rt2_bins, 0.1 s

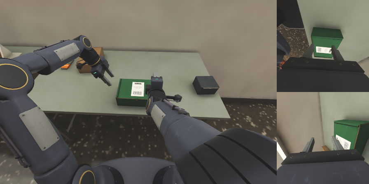R 483 -80 1018, 94 -6 -35, -35 2 -94, 60. L 540 158 973, -2 -43 -90, 100 -6 1, 60. Base. Head 0 50. Camera 49 1 1449, 64 0 -77, 0 -100 0

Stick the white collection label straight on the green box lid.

0 128 128 128 128 128 128 116 123 140 131 128 128 128 116 128 128 128 128 128
